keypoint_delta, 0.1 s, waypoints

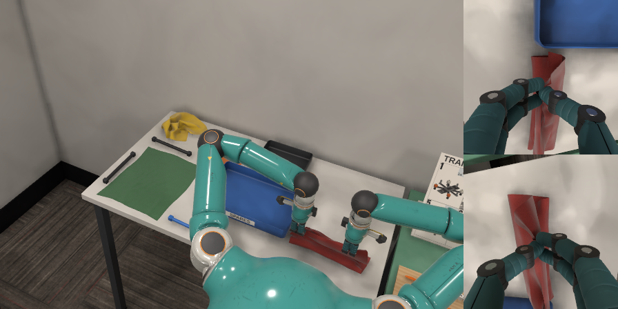R 415 1066 864, 9 98 16, -50 18 -85, 0, tips 0 -5 145, 12 3 147, -12 4 146. L 270 1067 942, 11 98 19, 45 -22 86, 0, tips 0 6 145, 12 -4 146, -12 -5 147. Base. Camera 1163, 3 64 77, 100 -5 0

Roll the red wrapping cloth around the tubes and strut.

R491519480502499508503500507t500526484i500479488m500480489 L495518486494502497495501497t500474484i500520489m500521489 B500500500
